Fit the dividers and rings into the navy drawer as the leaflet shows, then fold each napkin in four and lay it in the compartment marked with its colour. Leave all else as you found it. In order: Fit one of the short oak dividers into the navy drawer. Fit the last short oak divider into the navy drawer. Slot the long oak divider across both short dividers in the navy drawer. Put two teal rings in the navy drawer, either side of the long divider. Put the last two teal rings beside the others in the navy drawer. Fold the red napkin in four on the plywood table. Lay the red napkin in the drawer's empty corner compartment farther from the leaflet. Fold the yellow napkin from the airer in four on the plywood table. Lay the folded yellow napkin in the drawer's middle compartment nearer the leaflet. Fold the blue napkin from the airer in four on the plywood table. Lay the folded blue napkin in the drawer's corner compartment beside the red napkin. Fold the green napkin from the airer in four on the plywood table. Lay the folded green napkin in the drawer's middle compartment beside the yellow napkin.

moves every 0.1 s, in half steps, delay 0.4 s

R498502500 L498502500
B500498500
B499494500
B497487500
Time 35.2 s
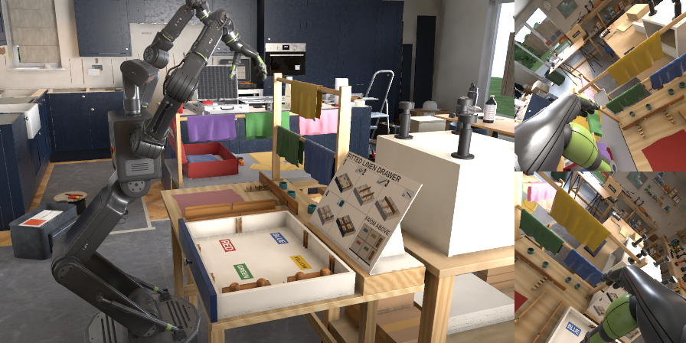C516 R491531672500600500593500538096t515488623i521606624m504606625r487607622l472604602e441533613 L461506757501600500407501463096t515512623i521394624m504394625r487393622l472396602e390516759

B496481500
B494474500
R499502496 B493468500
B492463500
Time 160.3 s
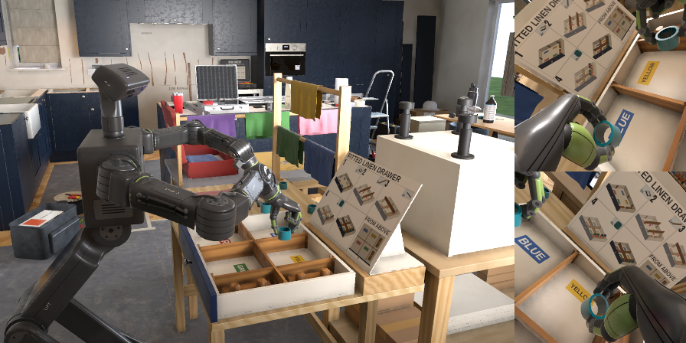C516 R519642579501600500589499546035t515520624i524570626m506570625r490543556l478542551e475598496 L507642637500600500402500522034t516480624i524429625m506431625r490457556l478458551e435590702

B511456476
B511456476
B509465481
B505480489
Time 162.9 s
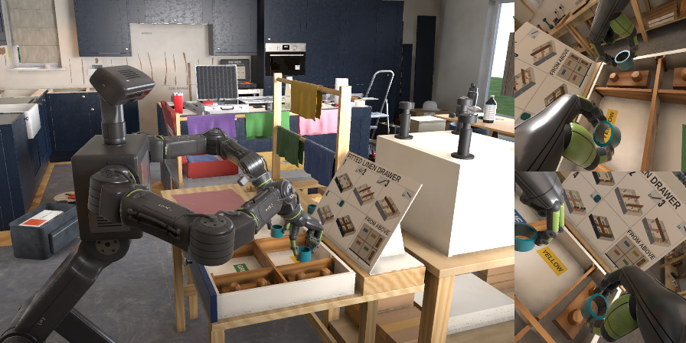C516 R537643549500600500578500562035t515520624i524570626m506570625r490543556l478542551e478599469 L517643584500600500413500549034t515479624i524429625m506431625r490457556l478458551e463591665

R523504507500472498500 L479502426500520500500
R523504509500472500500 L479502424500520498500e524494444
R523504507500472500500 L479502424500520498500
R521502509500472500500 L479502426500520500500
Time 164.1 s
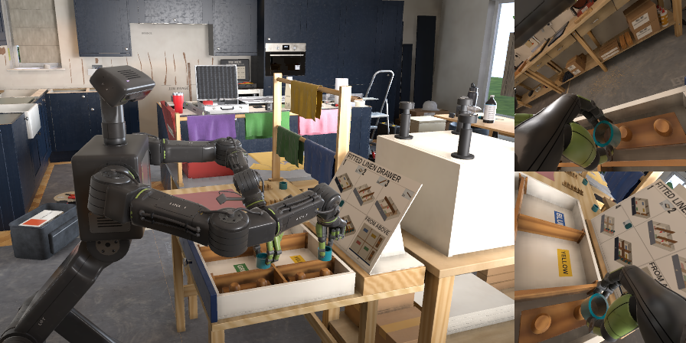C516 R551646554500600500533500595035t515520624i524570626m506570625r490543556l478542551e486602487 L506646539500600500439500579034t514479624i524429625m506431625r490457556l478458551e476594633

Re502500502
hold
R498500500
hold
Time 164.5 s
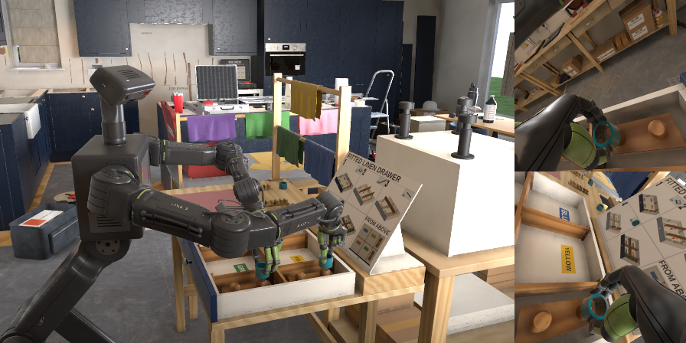C516 R552651554500600500531500595035t515520624i524570626m506570625r490543556l478542551e486604488 L506651538500600500440500580034t514479624i524429625m506431625r490457556l478458551e475597633

hold
hold
hold
R496500501 L496500501
hold
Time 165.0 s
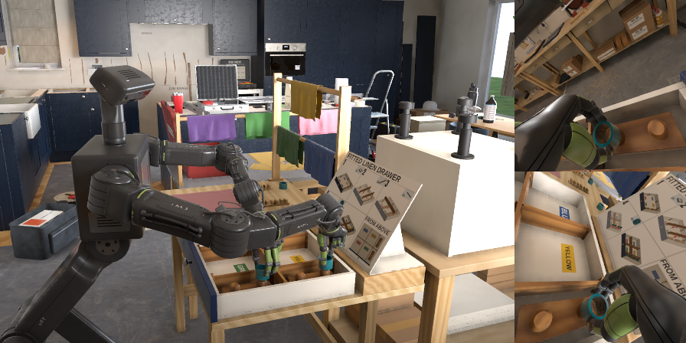C516 R552652554500600500531500595035t515520624i524570626m506570625r490543556l478542551e486604487 L506652538500600500440500580034t514480624i524429625m506431625r490457556l478458551e475597633

hold
R498500500
hold
R498502500 L498502500
R498506502 L500506500
R498508502 L500510500
R499510504 L498512500
R498512502 L498512498
R498512500 L498512500
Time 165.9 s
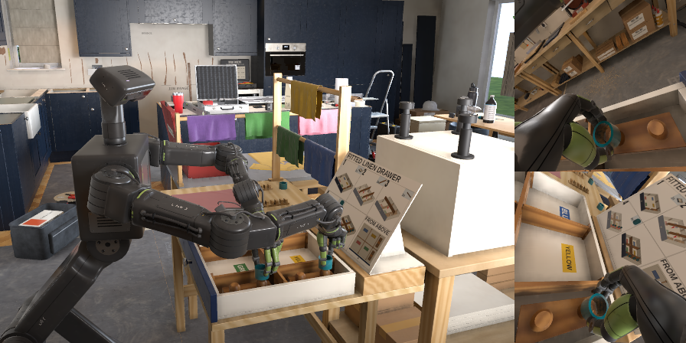C516 R552652554500600500531500595035t515520624i524570626m506570625r490543556l478542551e486604487 L505652538500600500440500580034t514480624i524429625m506431625r490457556l478458551e475597633

R498512500 L498514500
R498512502 L498514500
R498512502 L498512500
R500512500 L498512502
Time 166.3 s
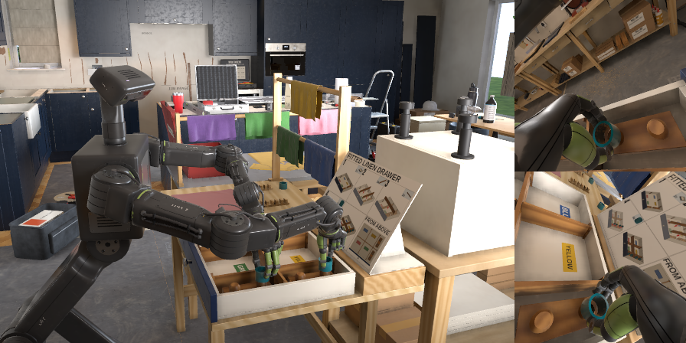C516 R552654554500600500531500595035t515520624i524570626m506570625r490543556l478542551e485605488 L506654538500600500440500580034t514480624i524429625m506431625r490457556l478458551e475599632

R498512500 L498512502t503486497e500500500
R498510500 L498512502e500500500
R498510500 L498512500e500498500
R498512500 L498514500e500504498
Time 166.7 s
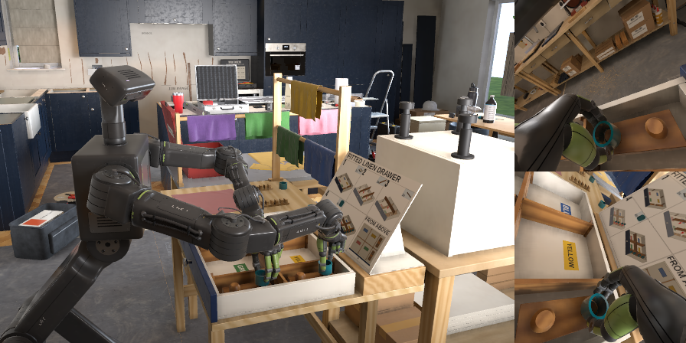C516 R552657554500600500531500595035t515520624i524570626m506570625r490543556l478542551e485606488 L506657538500600500440500580034t514480624i524429625m506431625r490457556l478458551e475600632

R498512502 L498512500
R498510502 L498512502
R498510500498498500500 L498512502
R498510500
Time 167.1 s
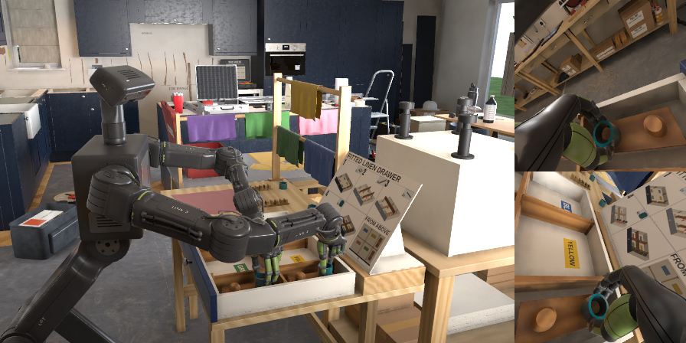C516 R552659554500600501531500595035t515520624i524570626m506570625r490543556l478542551e485607489 L506659538500600500440500580034t515480624i524429625m506431625r490457556l478458551e475600632

L498512502
hold
hold
R498506500 L498508502
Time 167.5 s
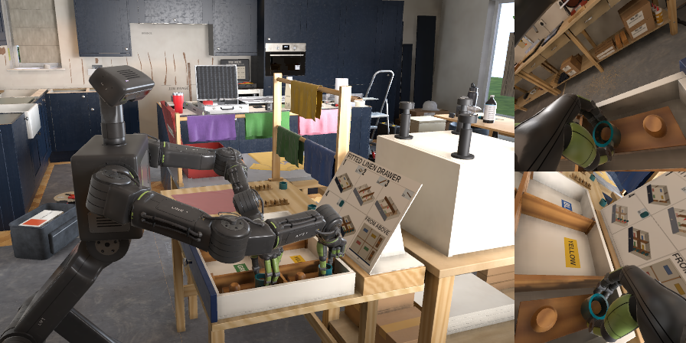C516 R552660554500600500531500595035t515520624i524569626m506569625r490543556l478542551e485608489 L506660538500600499440500580034t515480624i524430625m506431625r490457556l478458551e475601632

R498504500 L498506502
R498500500 L498502500
R498498500 L498500500
R498496500 L498498500
R498494500 L498496502
Rt500517497
hold
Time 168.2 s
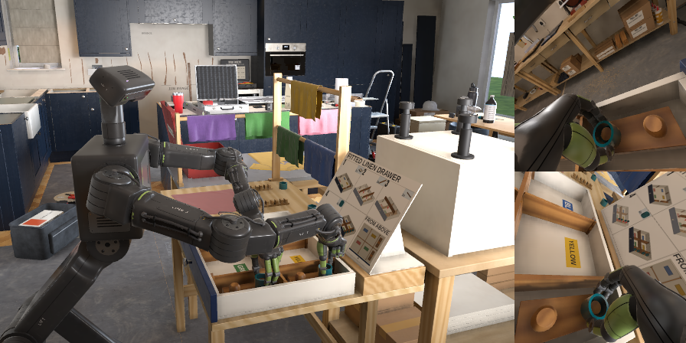C516 R552659554500600500530500595035t515520624i524570626m506569625r490543556l478542551e485607489 L506659538500600500440500580034t516480624i524429625m506431625r490457556l478458551e475600632

R498500500 L498500500
hold
hold
R498504500 L498504500
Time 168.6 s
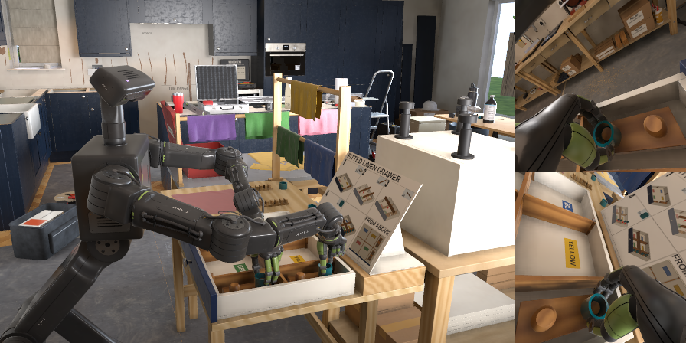C516 R552659554500600500530500595035t515520624i524570626m506570626r490543556l478542551e485607489 L506659538500600500440500580034t516480624i524429625m506431625r490457556l478458551e475600632

R498508500 L498508500t500486497i499509498
R498508500 L498508502
R498506502 L498506502
hold
L498506502
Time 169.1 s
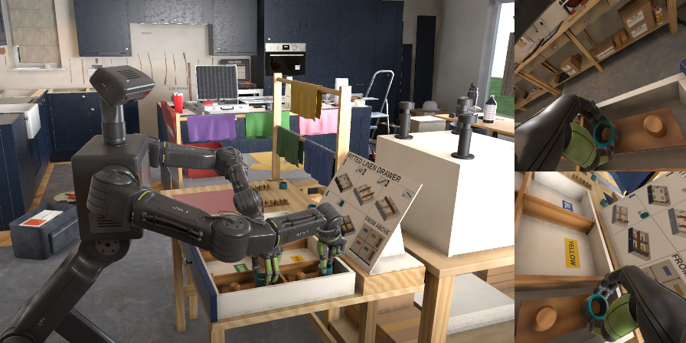C516 R552660554500600500530500595035t515520624i524570626m506570626r490543556l478542551e485607489 L506659538500600500440500580034t515480624i524429625m506431625r490457556l478458551e475601632

hold
Rt502516497
Rt501512498i499494499m500494498 Lt501489499i499507499m500503500
Rt500504500i500498500m500498500 Lt500496500i500502500m500501500
Rt500499500i500501500m500501500 Lt500501500i500499500m500499500
Rt500497500i500503500m500503500 Lt500503500i500497500m500497500
Rt500496500i500506500m500505500 Lt500504500i500496500m500496500
Rt500496500i500507500m500507500r500498504l501498502
Rt500499500m500505500r500499503l500499503 Lt500501500m500495500r500501502l500501501
Rt500502500i500502500m501502500r500498507l501498506 Lr500500504l501503503
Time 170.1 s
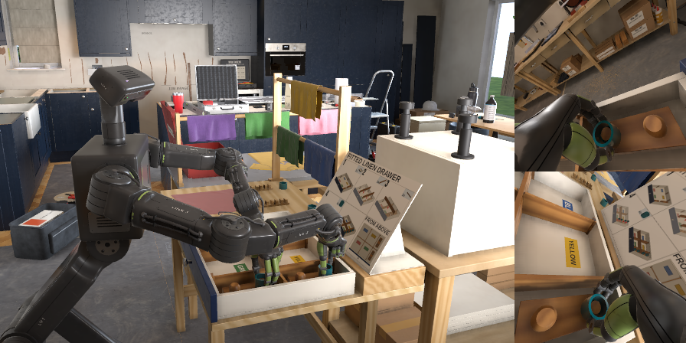C516 R552660554500600500530500595038t515518625i524570626m506570626r490543556l478542551e485608489 L506660538500600500440500580037t515481624i524428625m506430625r490457556l478458551e475601632

Rr500499504l500499504 Li499499500r500501504l500501504
Rr500500504 Lr500503504l500501503
Rr500500502l500500502 Lr500502504l500499504
Rr500500502l501499502 Lr500502504l501501504
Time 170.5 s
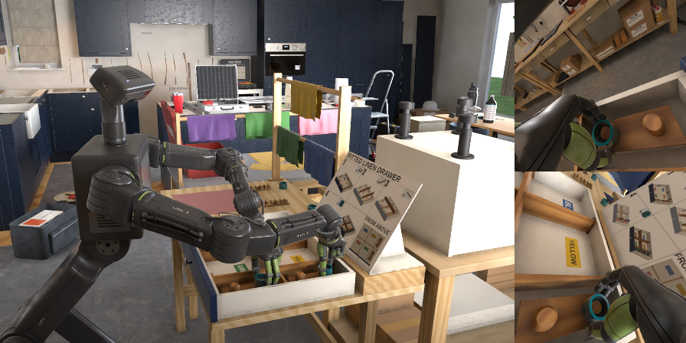C516 R552660554500600500530500595048t515515625i524578626m506577626r490542559l478541553e485608489 L506660538500600500440500580044t515484624i524425625m506425625r490458557l478459551e475601632

Rr500500502l500500502 L498502500r500500502l501501504
Rr500500502 Lr500500502
Rr500499501l500500501
R498496500 L498496500r500500502
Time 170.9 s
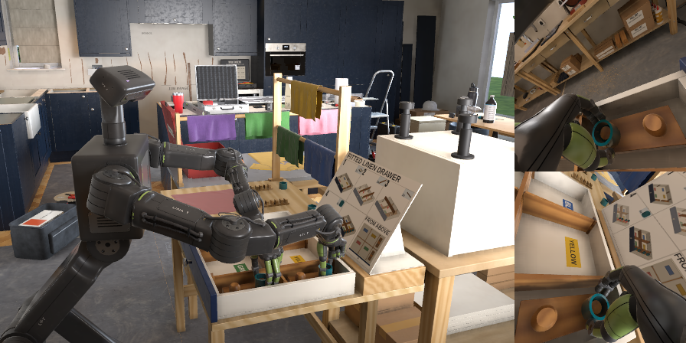C516 R552660554500600500530500595046t515517625i524578626m507577626r490541564l479539558e485608489 L506660538500600500440500580045t515484624i523424625m506423625r490460563l478460557e475601632

R498486500 L498486500
R498474500 L498474500
R498466500 L498466500
R496460503500502500500 L499460504
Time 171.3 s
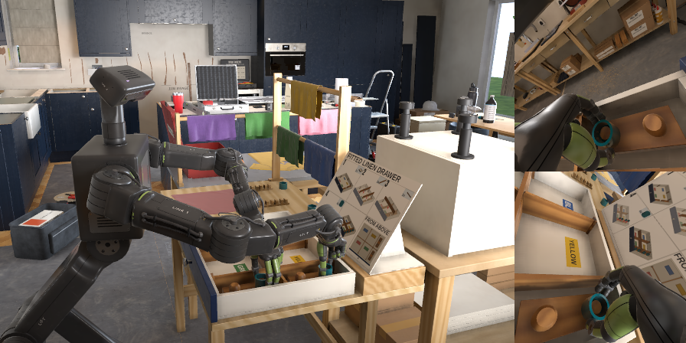C516 R552660554500600500530500595045t515517625i524578626m507577626r490541566l478539559e485608489 L506660538500600500440500580045t515484624i523424625m506423625r490460565l479461559e475601632

R494456503502504500500 L502456512500496498500
R490462503502512498500 L505464532500490498500
R486476504502522498500 L512478557499482496500
R481490507501528496500 L517490574497478496500e485486565
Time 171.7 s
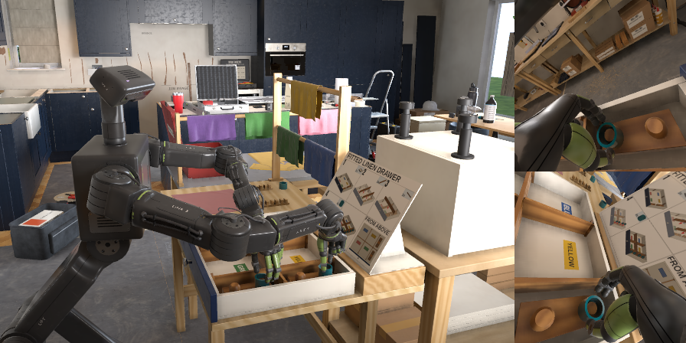C516 R552653554500600500531500595045t515517625i524578626m507577626r490540566l478539560e486605488 L506653538500600500440500580045t515484624i523424625m506423625r490460566l479461559e475597633

R479498509503530495500 L518496584497476496500
R479498509503532495500 L518498584497476496500
R479500507504532497500e490490475 L518500584499474496500
R479498507504532497500e493488481 L520498584499474496500
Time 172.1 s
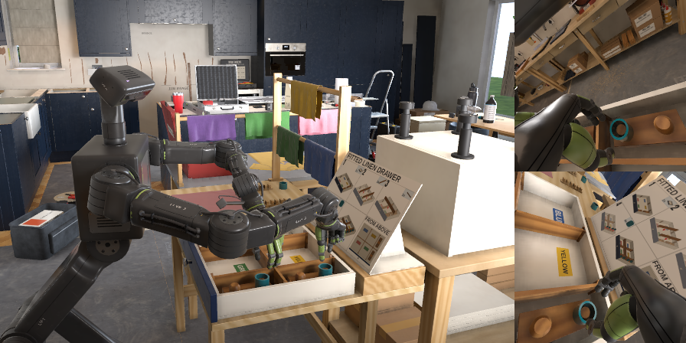C516 R549647555502600501544498590045t515517625i524578626m507577626r490540566l478539560e484602482 L508647549502600499431502572045t515484624i523424625m506423625r490460566l479461559e474594642

R479498507503532495500e494494485 L518498584497474496500
R477498509503532495500e494494487 L518498584497474496500
R477498507503532495500e497496492 L518500584499476496500
R479498507503532495500e497504496 L520498584499476494500
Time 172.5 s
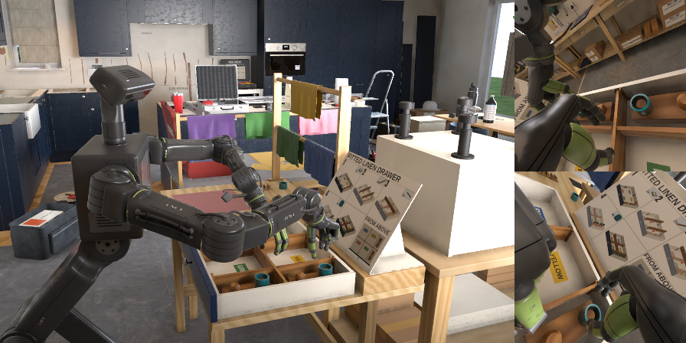C516 R545647556505600503564495577045t515517625i524578626m507577626r490540566l478539560e482600476 L513647567506600498419506558045t515484624i523424625m506423625r490460566l479461559e468594656

R479500507504532497500 L520498582497474494500
R479500509504532497500 L518498584497474496500
R479498509503532495500 L518500584499474496500
R479498509503530495500 L520500582499474496500e467498535
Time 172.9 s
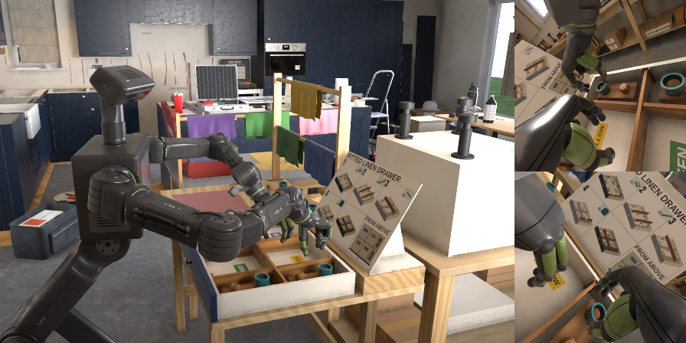C516 R542646558509600503578491562045t515517625i524578626m507577626r490540566l478539560e481600474 L517646583509600498411509544045t515484624i523424625m506423625r490460566l479461559e461594667

R479498507503530495500 L519498580497476494500e466496533
R481498507504530497500 L517498574497478496500e470496529
R483500506502526498500 L514500567499480496500e473500524
R487498506502520498500 L514496555499482496500e480498517
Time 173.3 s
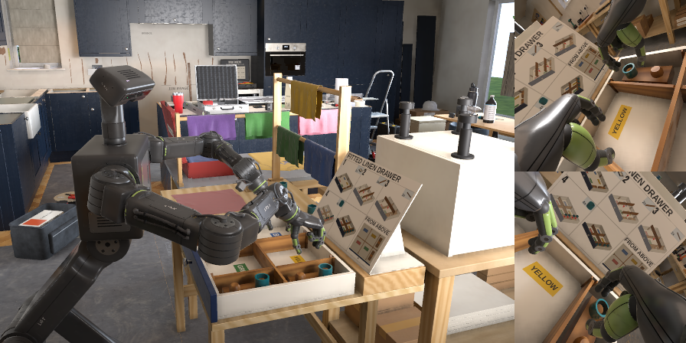C516 R538646559513599503590487542045t515517625i524578626m507577626r490540566l478539560e481602476 L521646601513599498404513525045t515484624i523424625m506423625r490460566l479461559e453595676

R488502502502516498500 L510500541500486498500e486498512
R490502501502512498500 L506500531500490498500
R492500501500510498500 L504500528500492498500
R492500501500508500500 L503500520500494498500
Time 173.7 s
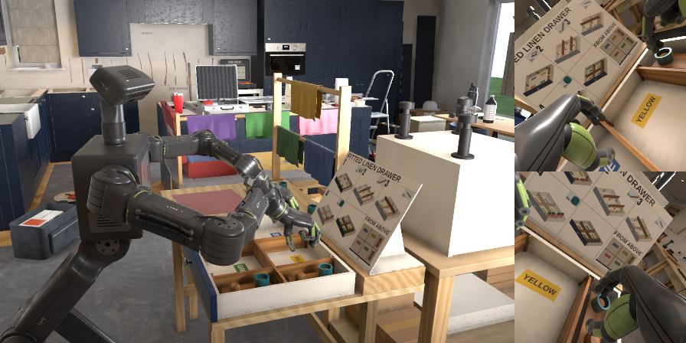C516 R534645561516599503596484521045t515517625i524578626m507577626r490540566l478539560e483604480 L525645618516599499402516508045t515484624i523424625m506423625r490460566l479461559e447594682

R496500501500504500500 L501502510
R498502500
hold
hold
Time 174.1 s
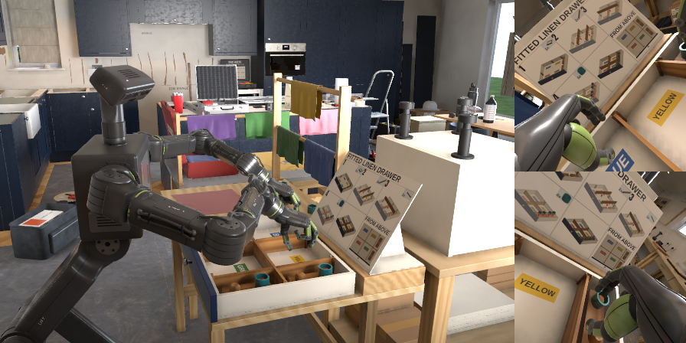C516 R532645561517598502598483513045t515517625i524578626m507577626r490540566l478539560e483605482 L527644624517598500402517502045t515484624i523424625m506423625r490460566l479461559e445595683

hold
L498500498
L497500496
hold
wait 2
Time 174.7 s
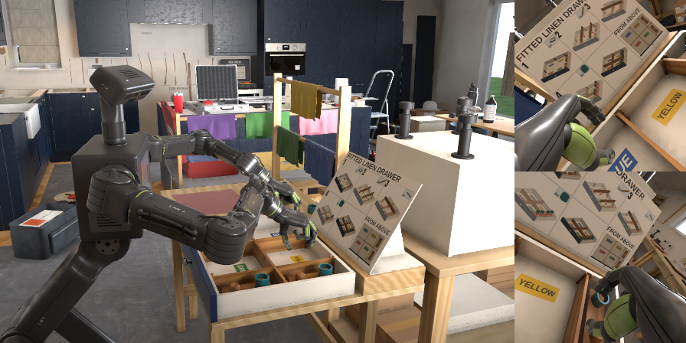C516 R532645562517598502598483513045t515517625i524578626m507577626r490540566l478539560e483605482 L527645624517598500402517501045t515484624i523424625m506423625r490460566l479461559e445595683

B500504502
B499514507
B497528514
B495541521
B494549525
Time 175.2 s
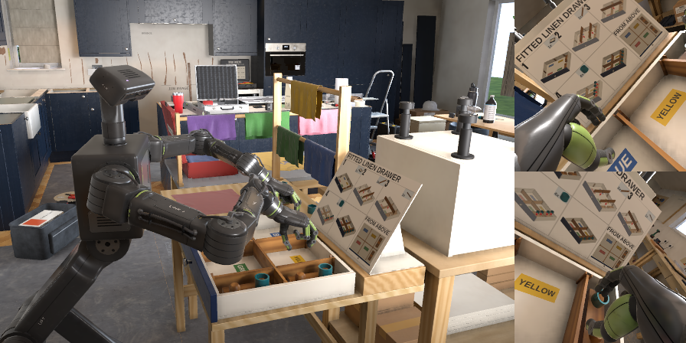C516 R532645562517598502598483513045t515517625i524578626m507577626r490540566l478539560e483605483 L527645624517598500402517501045t515484624i523424625m506423625r490460566l479461559e444595684

L497502505 B494551526
B495547524
B496538520
B498526513
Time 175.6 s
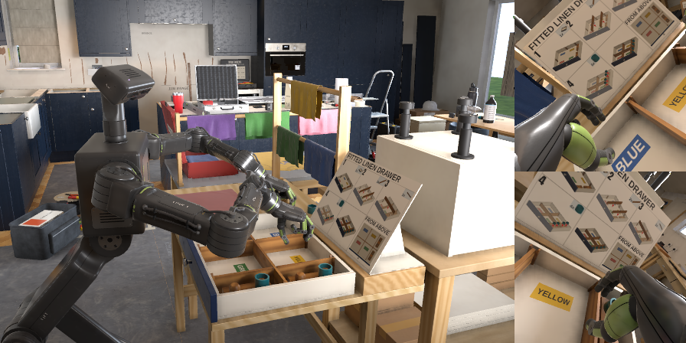C516 R529645581517598503597483517045t515517625i524578626m507577626r490540566l478539560e484605503 L521645643517598501402517497045t515484624i523424625m506423625r490460566l479461559e434595702

B500512506
B504507504
B511513506
B520525511
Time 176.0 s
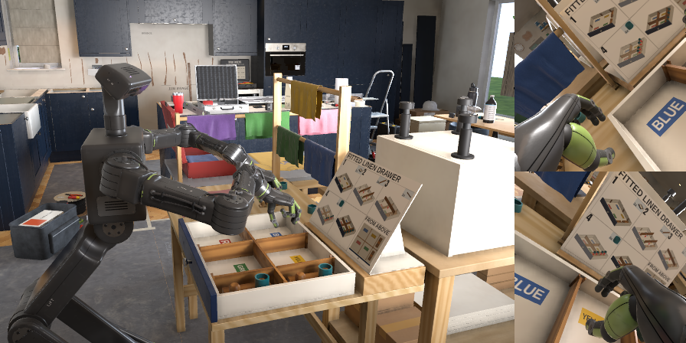C516 R523645609517598504596483524045t515517625i524578626m507577626r490540566l478539560e483605525 L511645670517598501402518490045t515484624i523424625m506423625r490460566l479461559e422595720

B527536515
B533545518
B536550520
B537550521
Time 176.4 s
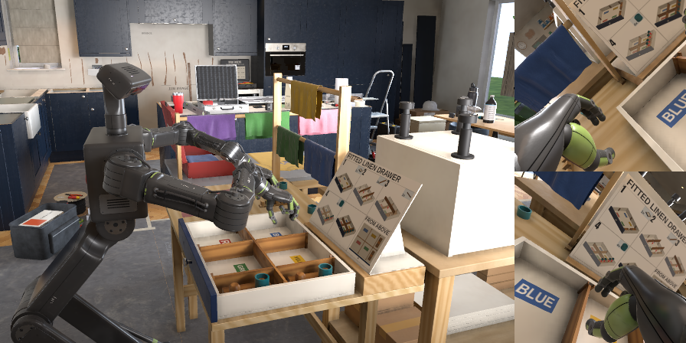C516 R525645618517598505595482526045t515517625i524578626m507577626r490540566l478539560e488605533 L511644679517598503402518488045t515484624i523424625m506423625r490460566l479461559e422595728

B537549521
B535546520
B531541517
B525532514
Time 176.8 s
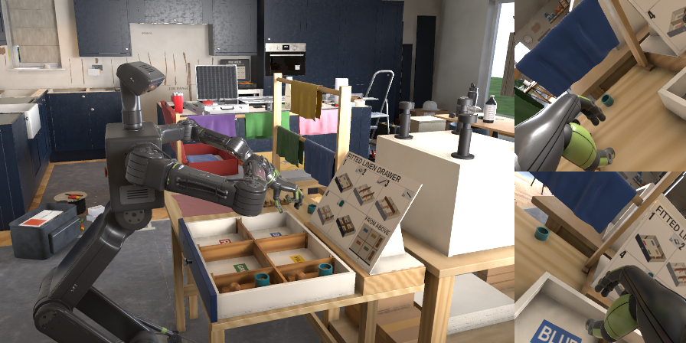C516 R532645646517598505594483531045t515517625i524578626m507577626r490540566l478539560e500605563 L515645706517598503403518483045t515484624i523424625m506423625r490460566l479461559e423595753

B518522509
B510511505
hold
hold
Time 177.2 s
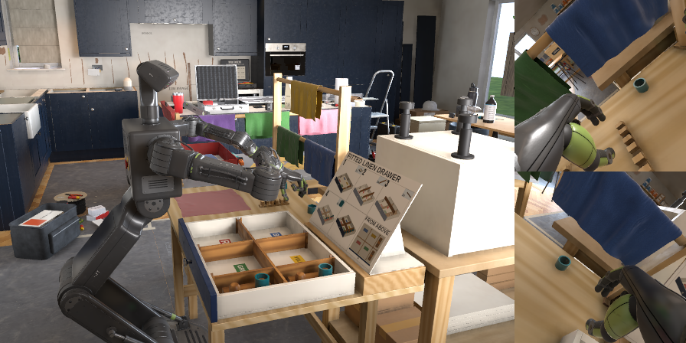C516 R537644677517598506592482536045t515517625i524578626m507577626r490540566l478539560e510605590 L517644736517598504404518478045t515484624i523424625m506423625r490460566l479461559e423595775

hold
hold
hold
hold
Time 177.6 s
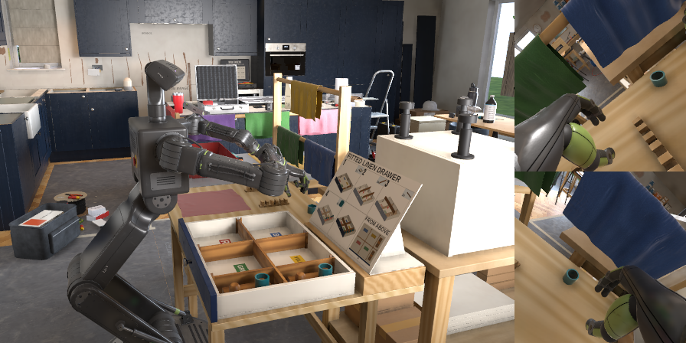C516 R540645684516598506591483537045t515517625i524578626m507577626r490540566l478539560e512605594 L519645742517598504404517477045t515484624i523424625m506423625r490460566l479461559e424595779

Rt500499500m500501500 L501504504t500501500i500498500m500499500
R503506508t500494500i500506500m500507500 L502506512t500506500i500493500m500493500
R506512515 L501510524500498500500
R509516521 L505516536500496500500
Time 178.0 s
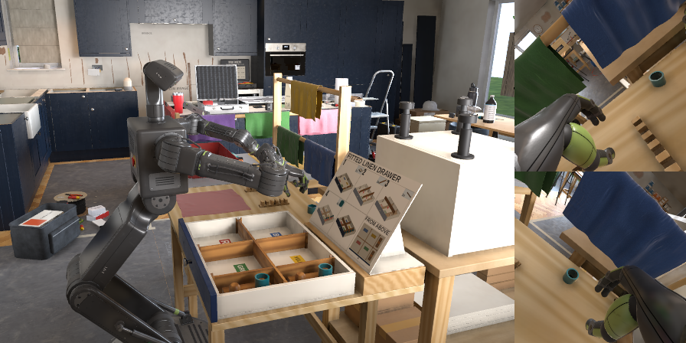C516 R539645683516598507591482537045t515517625i524578626m507577626r490540566l478539560e512605594 L518644742517598504404518476045t515484624i523424625m506423625r490460566l479461559e424595779

R512518525500500498500 L506518544500496498500
R514522530 L509520549500496498500
R517524532502500498500 L510522555500496498500
R517524532 L508524557500494498500
